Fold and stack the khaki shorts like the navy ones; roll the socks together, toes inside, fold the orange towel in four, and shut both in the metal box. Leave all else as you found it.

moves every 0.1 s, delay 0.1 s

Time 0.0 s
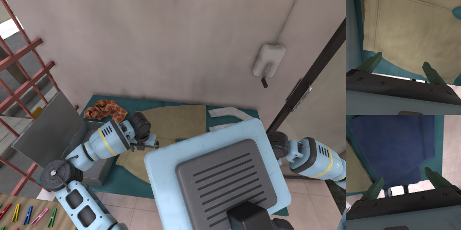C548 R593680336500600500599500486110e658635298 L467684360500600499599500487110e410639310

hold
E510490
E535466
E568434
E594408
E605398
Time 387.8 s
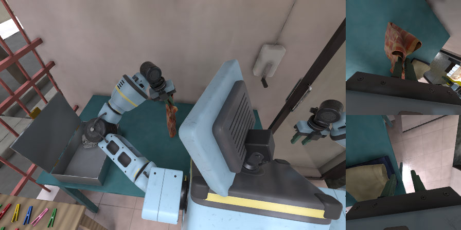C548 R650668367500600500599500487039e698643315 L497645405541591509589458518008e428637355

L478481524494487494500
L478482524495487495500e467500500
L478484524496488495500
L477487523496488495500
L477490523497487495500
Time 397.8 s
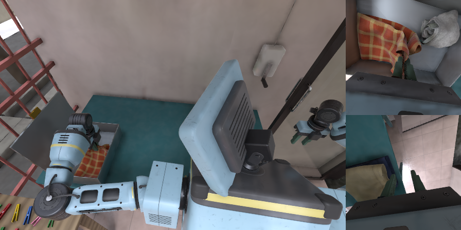C548 R650668367500600500599500487039e698643315 L403693369499600498508502600007e411644292

L504503502
L500500500
L500500500500500500500
L501500500500500501500
L504505502498500504500
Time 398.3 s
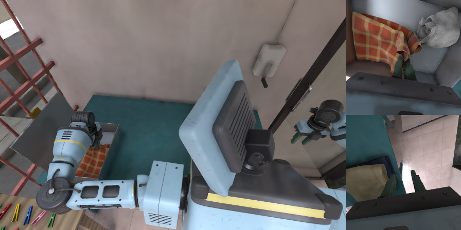C548 R650668367500600500599500487039e698643315 L403694372499600497508503600007e411644297

L508509504497500507500
L509511505496500508500
L509510505496500508500
L507510504497500507500
L507509504498500507500
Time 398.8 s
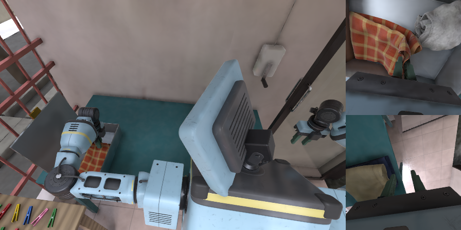C548 R650668367500600500599500487039e698643315 L403699376499598482508518598007e410646308

L506508504498499506500
L506508503497500506500
L505507502498500506500
L505506502498500505500
L505506503498500504500
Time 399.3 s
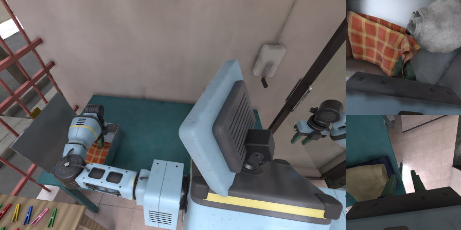C548 R650668367500600500599500487039e698643315 L404703380497596471507530595007e411648319

L503505503498500504500
L502503501
hold
hold
hold
hold
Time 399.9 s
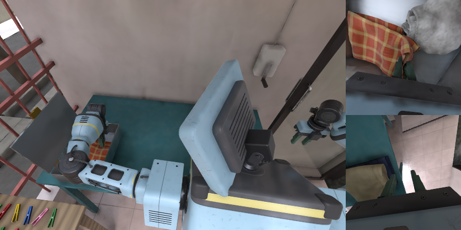C548 R650668367500600500599500487039e698643315 L403705381497594466507534594007e412649324

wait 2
L500500500500500500503
L500499501501500500511
L501499501501500499500
L501498500500500498504
L502497500500500498500
L502497501501500498500
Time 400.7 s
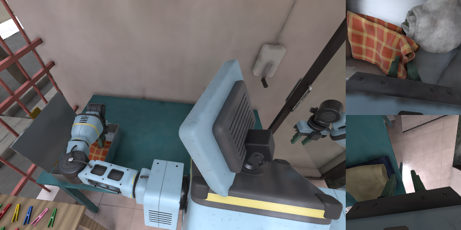C548 R650668367500600500599500487039e698643315 L403704382497594467507533594022e412649323

L504497502502500498500
L506496502502500497503
L508494503501500496500
L509492503501500496500
L508491503502500496500
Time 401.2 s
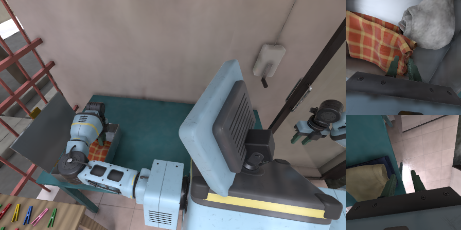C548 R650668367500600500599500487039e698643315 L404702384498596473508527596025e412649323

L507490503503500495500
L504488502503500494500
L502485502502501494504
L500482503502501494500
L500481503503502494500
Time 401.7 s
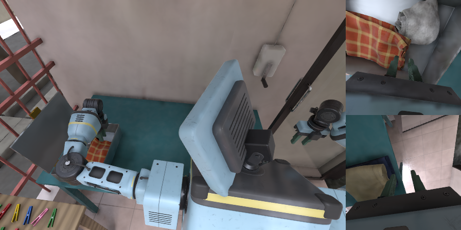C548 R650668367500600500599500487039e698643315 L404696388498599483508517598029e412648321

L500480503503502493500
L499480503503502494500
L498482503502502494500
L496483503502503495503
L494483502502504495500
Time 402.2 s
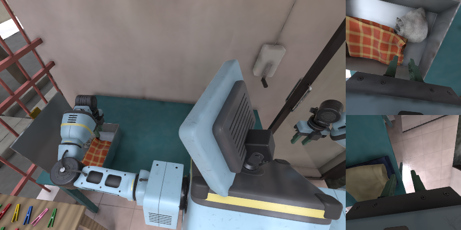C548 R650668367500600500599500487039e698643315 L402685388499600496512504599029e411646316

L493484501502504495500
L490484501502504495500e489501496
L489484501501505495500e489503495
L487485500501506495500
L485485500501506496503
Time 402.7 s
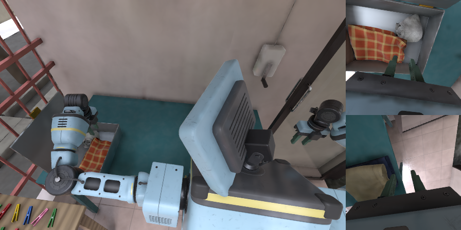C548 R650668367500600500599500487039e698643315 L400676385501600507520493598032e410646309

L484485500501506496500
L485487499501506496500
L490492499
hold
hold
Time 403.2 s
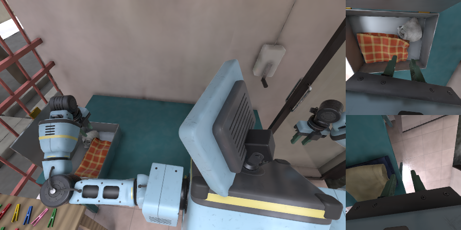C548 R650668367500600500599500487039e698643315 L396669378504599514530486594035e410646302

hold
L500500500
hold
L500500500500501500500
hold
hold
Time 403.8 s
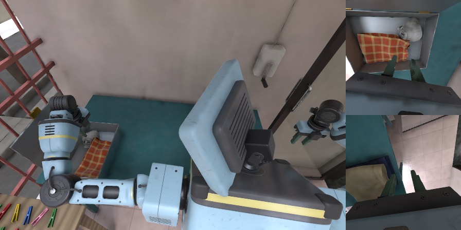C548 R650668367500600500599500487039e698643315 L396669378504599513530486594035e410646302

L499493500501504502500
L497486500502508503500
L497481500502510504500
L496480500502511504500e508492504
L497481501502511504500e506488502
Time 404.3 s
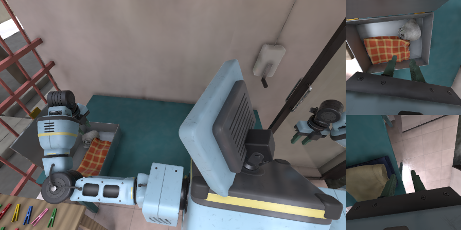C548 R650668367500600500599500487039e698643315 L396662377501599510542490590035e410645305

L496483501502510504500e503485500
L497484500502509504500e502482499
L496482501502510504500e500479497
L495480502502511504500e503477498
L495478503502512505500e503475496
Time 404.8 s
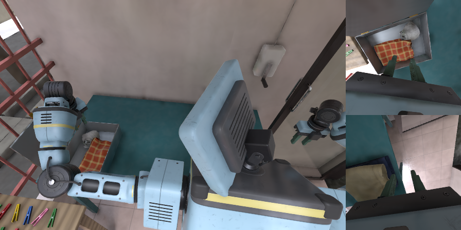C548 R650668367500600500599500487039e698643315 L394652375495600506560498580035e411636307

L495475503503514506500e504473495
L494473504503516506500e503471493
L493475505503516506500e504470492
L493476506504516506500e503470490
L494479505504517506500e503473490
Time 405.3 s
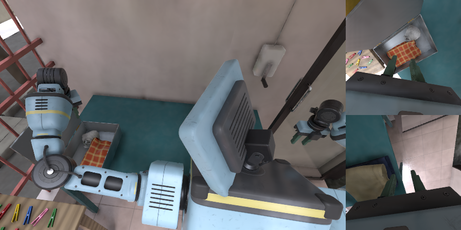C548 R650668367500600500599500487039e698643315 L391638374486599501579510560035e415621307

L493481507504517506500e503475489
L491484509503516506500e503478489
L490487513503516506500e504480490
L489490518504516506500e505483492
L487491522504516507500e506488495
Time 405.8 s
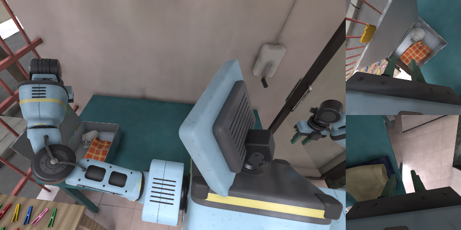C548 R650668367500600500599500487039e698643315 L384629373475597500592523531035e421608306

L486492524503516506500e507494500
L486493525503515505500
L487494525503513505500
L488494523503512505500
L490495519503512505500
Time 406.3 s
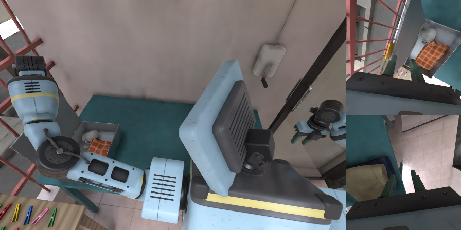C548 R650668367500600500599500487039e698643315 L369625372466594502594534503035e423605310

L492496514502509504500
L496498507501504502500
L499499502
hold
hold
L498502505
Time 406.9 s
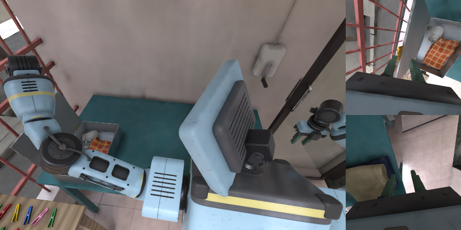C548 R650668367500600500599500487039e698643315 L363624372462593503592538492035e423605312

L496505511
L496513512
L497519509
L497522508
L497520506
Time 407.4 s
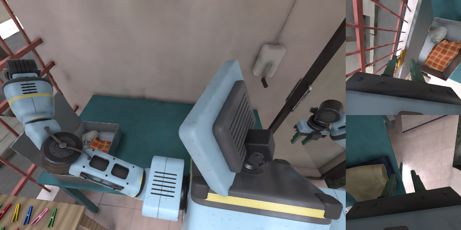C548 R650668367500600500599500487039e698643315 L359629373463593503592538492035e422608314

L500512500501500500500
L504502492502500501500
L506497487502500501500
L507497485502500501500
L507497483502500501500
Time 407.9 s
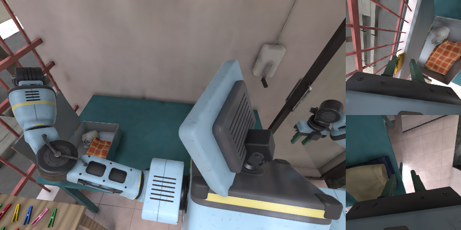C548 R650668367500600500599500487039e698643315 L360634373460592503591540493035e420611309

L508498480502500501500e487495490
L510499478
L511500476502500501500
L512503475503500501500
L512504473503500501500
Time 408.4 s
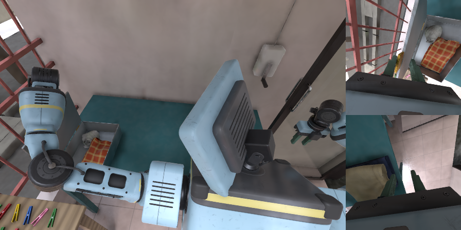C548 R650668367500600500599500487039e698643315 L372633372456590503589544493035e420609301

L512506472502500501500
L512508472502500501500
L512510474502500501500
L512513474502500501500
L511515476502500501500
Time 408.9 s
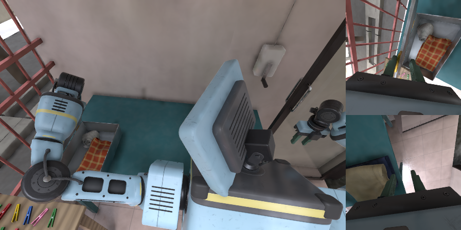C548 R650668367500600500599500487039e698643315 L389637370450587504586550493035e422608294

L510515479502500501500
L508514483502500501500
L506513486
L503507492501500500500
L501502498
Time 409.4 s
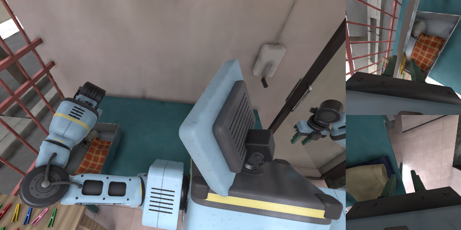C548 R650668367500600500599500487039e698643315 L401645370447584504584554493035e422609291

hold
hold
hold
L502506495
L505512490501500501500
L507517486502500501500
